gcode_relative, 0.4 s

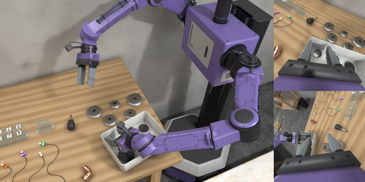R 683 39 237, 32 63 -71, 54 -74 -40, 54. L 621 227 77, 38 -75 -55, -89 -45 0, 48. Camera 738 834 958, -24 -66 -71, -94 33 0

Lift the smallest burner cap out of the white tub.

T1 G91 G1 X0.0 Y0.1 Z0.0
T2 G91 G1 X2.6 Y-5.1 Z-36.8
